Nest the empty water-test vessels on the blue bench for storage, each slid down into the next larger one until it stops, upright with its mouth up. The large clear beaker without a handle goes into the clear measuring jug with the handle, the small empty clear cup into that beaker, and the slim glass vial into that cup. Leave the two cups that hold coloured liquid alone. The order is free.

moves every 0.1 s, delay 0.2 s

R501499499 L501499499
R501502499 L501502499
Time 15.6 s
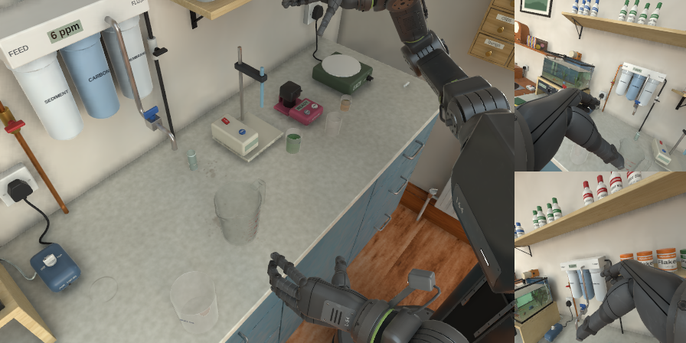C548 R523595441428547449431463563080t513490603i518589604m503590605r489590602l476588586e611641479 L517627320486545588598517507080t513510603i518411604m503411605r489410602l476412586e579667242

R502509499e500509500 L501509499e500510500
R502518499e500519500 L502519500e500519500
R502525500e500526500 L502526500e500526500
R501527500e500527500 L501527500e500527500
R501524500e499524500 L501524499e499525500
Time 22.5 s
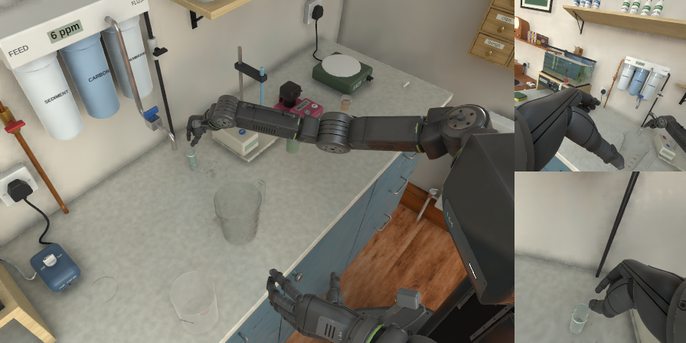C548 R448707465464591481453499588006t512526604i513552605m505537563r492534556l482533550e550672436 L517640320486545588598517507080t513510603i518411604m503411605r489410602l476412586e579679242

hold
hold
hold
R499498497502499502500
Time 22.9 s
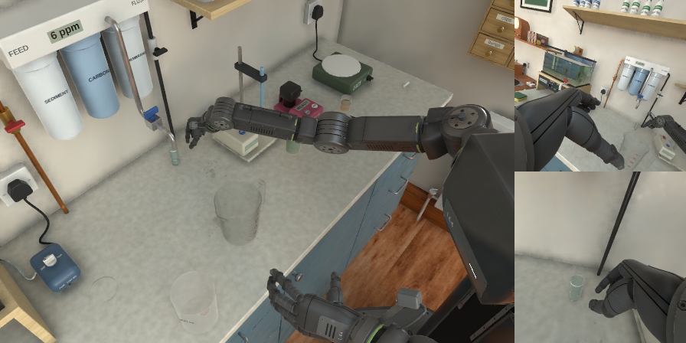C548 R448708464463591481454500589006t512526604i513552605m505537563r492534556l482533550e550672436 L517640320486545588598517507080t513510603i518411604m503411605r489410602l476412586e579679242

R497497495505496504500
R493496493509493507500
R489495493511490509500
R487497494513488511500
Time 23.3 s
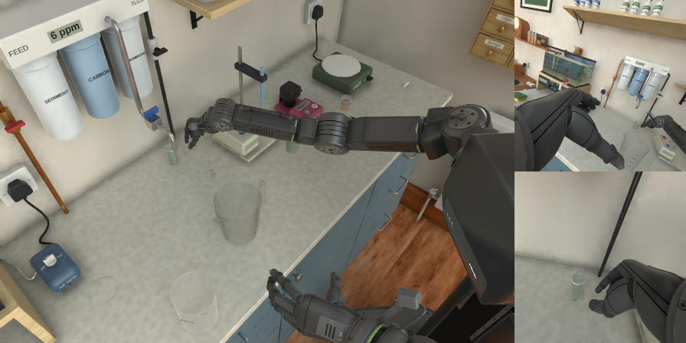C548 R447707463462591484452495587006t512526604i513552605m505537563r492534556l482533550e550673436 L517640320486545588598517507080t513510603i518411604m503411605r489410602l476412586e579679242

R486499496513487511500
R489500497511489510500
R492500498507492507500
R496500499504495504500
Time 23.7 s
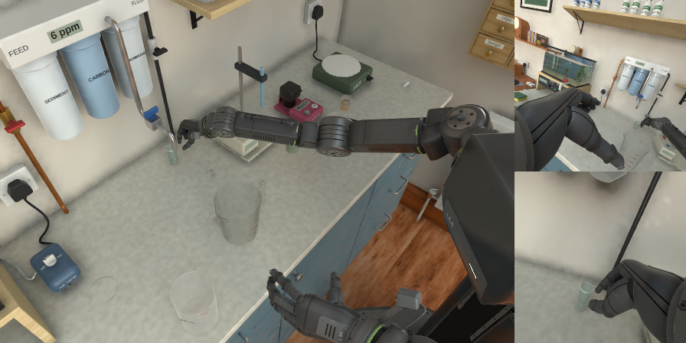C548 R441707462452588491441476577006t512526604i513552605m505537563r492534556l482533550e551675435 L517640320486545588598517507080t513510603i518411604m503411605r489410602l476412586e579679242

hold
hold
hold
hold
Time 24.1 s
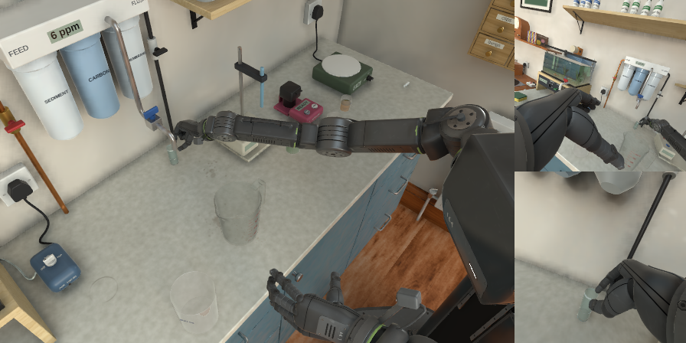C548 R439707462449586493438469572006t512526604i513552605m505537563r492534556l482533550e551675435 L517640320486545588598517507080t513510603i518411604m503411605r489410602l476412586e579679242

R502498500e499501501 L502502500e499503500
Re500505502 L502506500e499507500
Re500509502 L501511500e499511500
Re499512502 L501514500e499515501
Re499514503 L501518500e499519501
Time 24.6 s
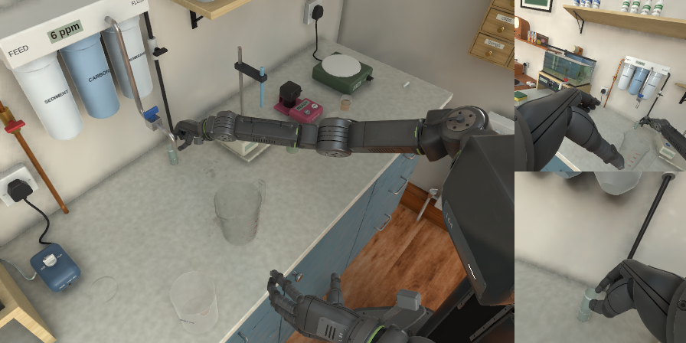C548 R439707462449586493438469572006t512526604i513552605m505537563r492534556l482533550e551677436 L518642320486545588598517507080t513510603i518411604m503411605r489410602l476412586e579681241

Re499516503 L501521500e499522501
Re498517503 L501522500e499523501
Re498516502 L501522499e499523501
Re498515502 L502520499e499522501
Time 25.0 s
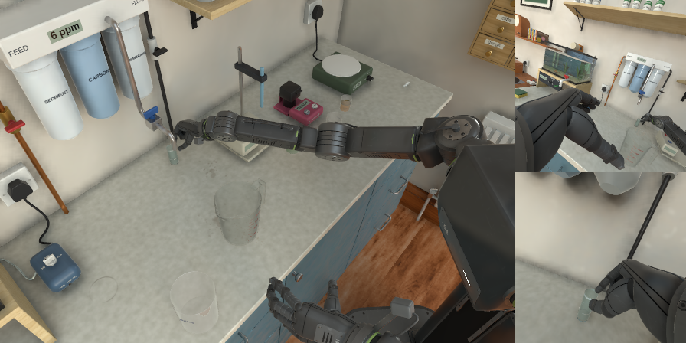C548 R439707462449586493438469572006t512526604i513552605m505537563r492534556l482533550e551683437 L517649320486545588598517507080t513510603i518411604m503411605r489410602l476412586e579688241

Re498512502 L502518500e499519501
R501499499e498509501 L502514500e499515500
Re498506500 L501509500e499510500
hold
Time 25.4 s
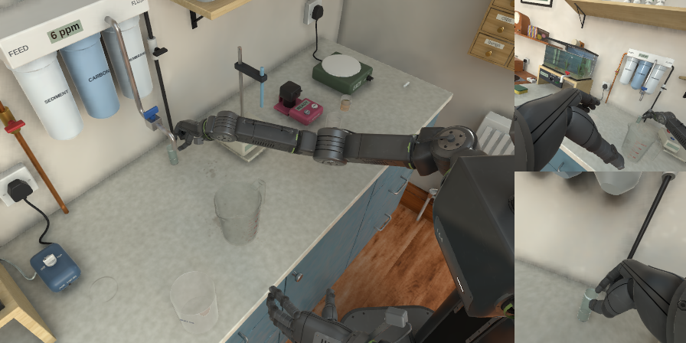C548 R439707462449586493438469572006t512526604i513552605m505537563r492534556l482533550e551688439 L517656320486545588598517507080t513510603i518411604m503411605r489410602l476412586e579695241

hold
R502499500
hold
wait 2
R492502501500502501500
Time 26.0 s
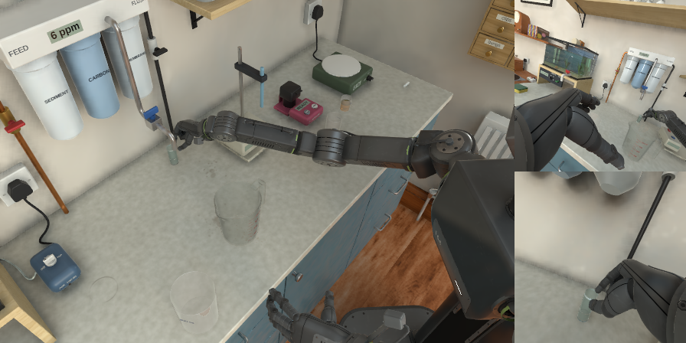C548 R439707462449586493438469572006t512526604i513552605m505537563r492534556l482533550e551689439 L517657320486545588598517507080t513510603i518411604m503411605r489410602l476412586e579696241

R485505502500504501500
R486507502
R494509500500502500500
R500510500 L502500500
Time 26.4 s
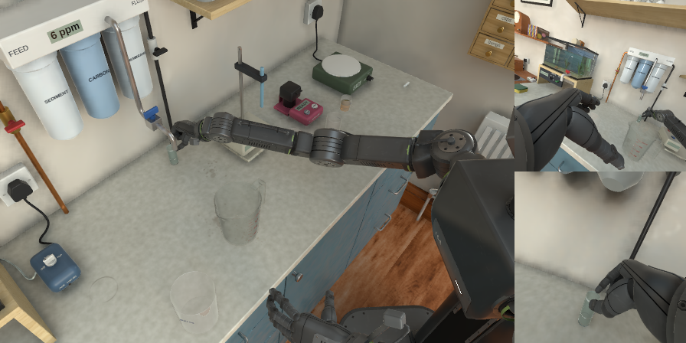C548 R435708463448585494441469574006t512526604i513552605m505537563r492534556l482533550e547684434 L517657320486545588598517507080t513510603i518411604m503411605r489410602l476412586e579696241

R502511500
R502511500
R502509499
hold
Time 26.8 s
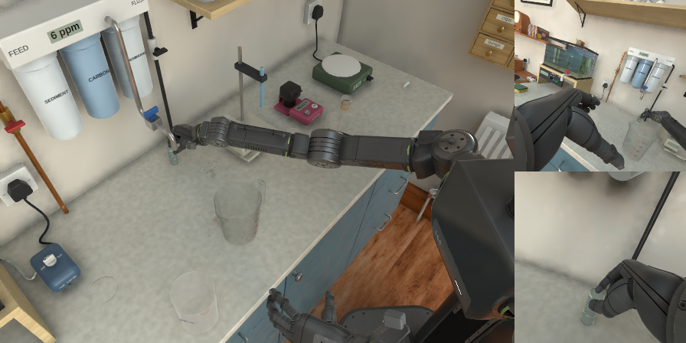C548 R435713463448585495441469575006t512526604i513552605m505537563r492534556l482533550e546684433 L518657320486545588598517507080t513510603i518411604m503411605r489410602l476412586e579696241

hold
hold
R502499500
hold
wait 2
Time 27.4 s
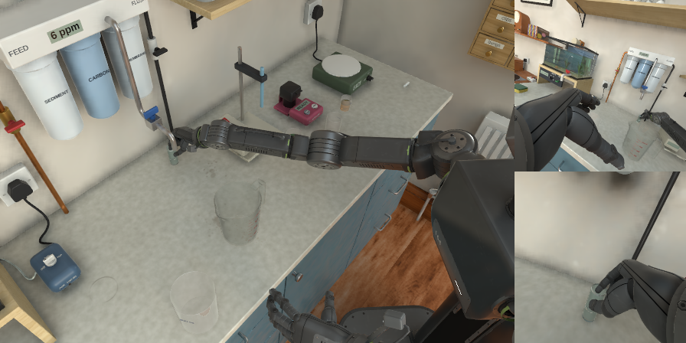C548 R435714463448585495441469575006t512526604i513552605m505537563r492534556l482533550e546684433 L517657320486545588598517507080t513510603i518411604m503411605r489410602l476412586e579696241

hold
R503499499
hold
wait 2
R502500499t500503500i500497500
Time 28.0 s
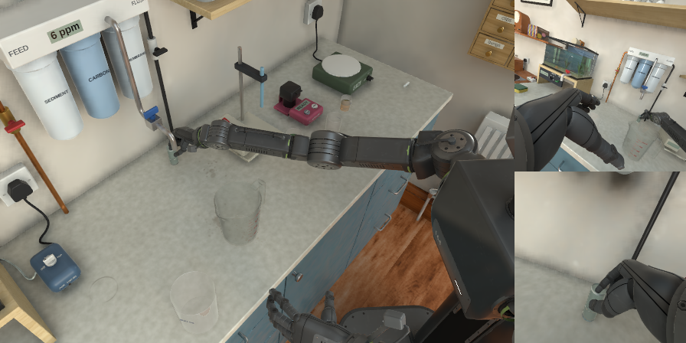C548 R435714462448585495441469575006t512526604i513552605m505537563r492534556l482533550e546684433 L518657320486545588598517507080t513510603i518411604m503411605r489410602l476412586e579696241

R503500499t500505500i500495500
Rt500505500i500494500
Rt500505500i501494500
R502499499t500505500i501494500
Rt500505500i501495499
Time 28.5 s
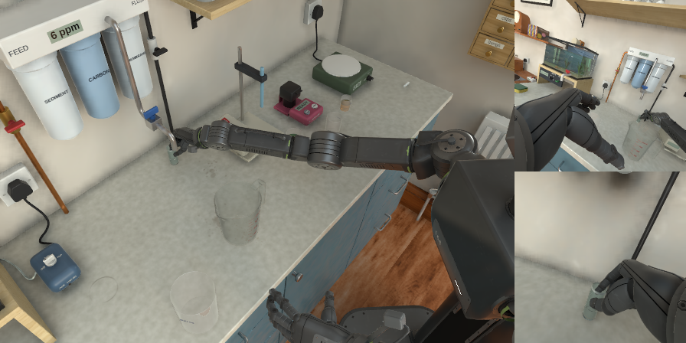C548 R435714462448585495441469575000t512530605i513548606m505537563r492534556l482533550e547685433 L518657320486545588598517507080t513510603i518411604m503411605r489410602l476412586e579696241

Rt500502499
Rt501507497i501493497m500500498r500500499l501500499
Rt501511495i501494497m500500497r500500497l501500498
Rt502510496i501497498
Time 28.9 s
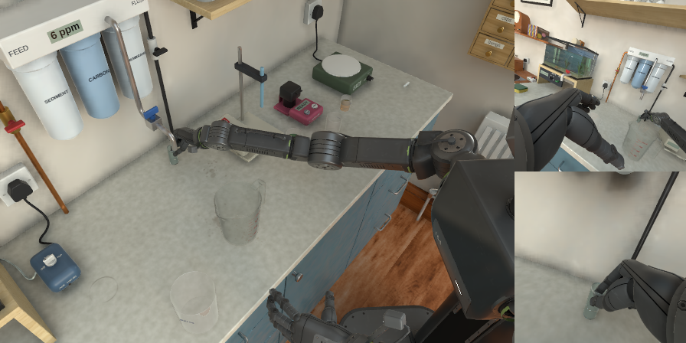C548 R435714462448585495441469575000t512531605i514542605m505537563r492534556l482533550e547685433 L518657320486545588598517507080t513510603i518411604m503411605r489410602l476412586e579696241

Rt502506498i500500499m500500497l500500498
Rm500500497r500500498l500500498
Rt502507498
R502498500r500501498 L501499500
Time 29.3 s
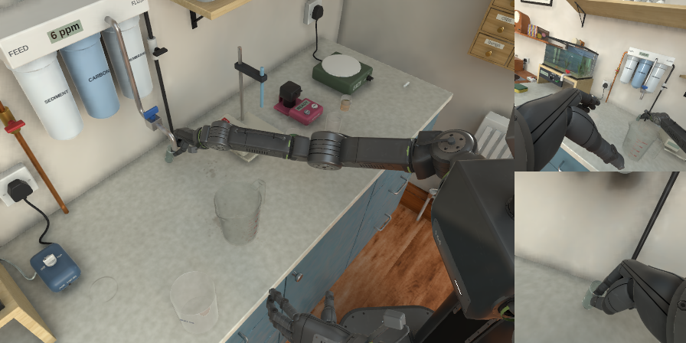C548 R435715462448585495441469575000t512530605i515542605m505537559r492534553l482533548e547685433 L518657320486545588598517507080t513510603i518411604m503411605r489410602l476412586e579696241

R502494500e498492498 L501495500e500496501
R502486500e498484498 L501486500e500488501
R502476500e498476498 L501477499e499479501
R502470499e499472499 L502471499e497473501
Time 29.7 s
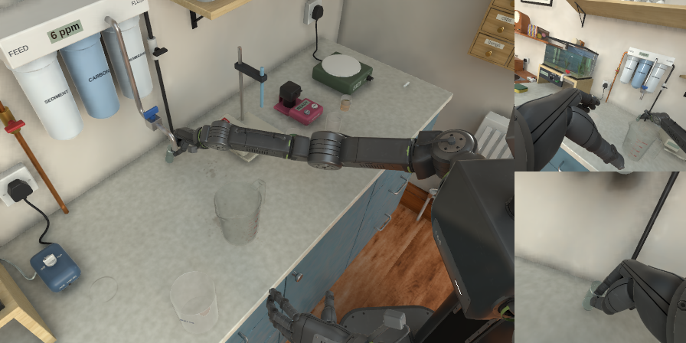C548 R435714462448585495441469575000t512530605i514542605m505537557r492534551l482533547e547683433 L517656320486545588598516507080t513510603i518411604m503411605r489410602l476412586e579695242

R502467499e499471500 L502468500e496471501
R502470499e499472499 L501470500e497472501
R502475500e498473498 L501476500e501476500
R502484500e498477497 L501484500e504482500
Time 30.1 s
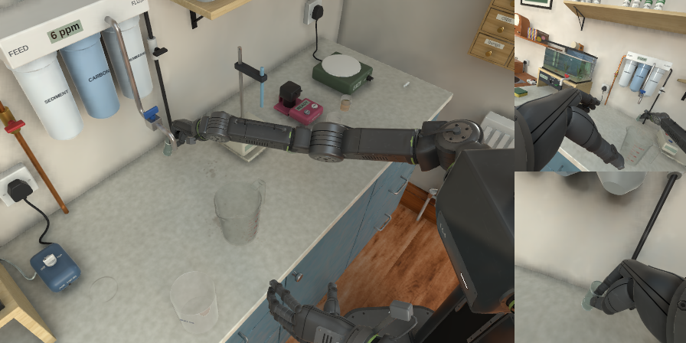C548 R435703462448585495441469575000t512530605i514542605m505537557r492535551l482533547e547674433 L518646320486546588598517507080t513510603i518411604m503411605r489410602l476412586e578685242

hold
hold
hold
hold
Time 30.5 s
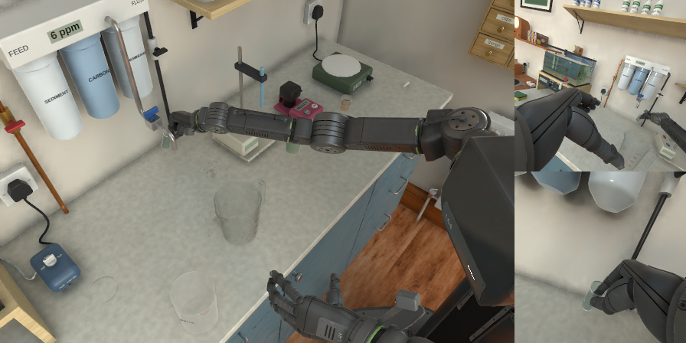C548 R435698462448585495441469575000t512530605i514542605m505537557r492535551l482533547e547669433 L518641320486545588598517507080t513510603i518411604m503411605r489410602l476412586e579680241

hold
hold
R509496499500498500500
R518494498499495499500
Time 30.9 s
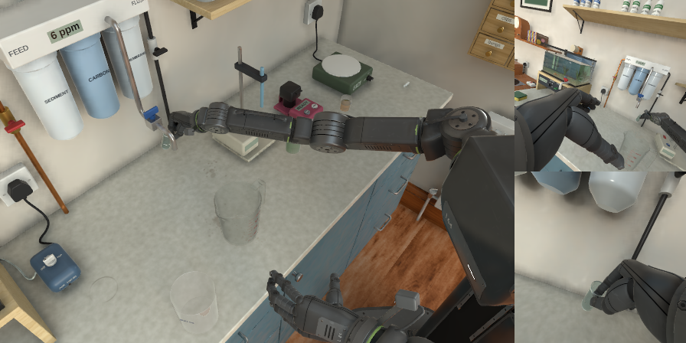C548 R435698462448585495441469575000t512530604i514542605m505537557r492535551l482533547e547669433 L517641320486545588598517507080t513510603i518411604m503411605r489410602l476412586e579680241

R535491497499490498500
R550488496499485498500
R560486496499483498500t502509497l500501499
R563486497500483498500m500500499
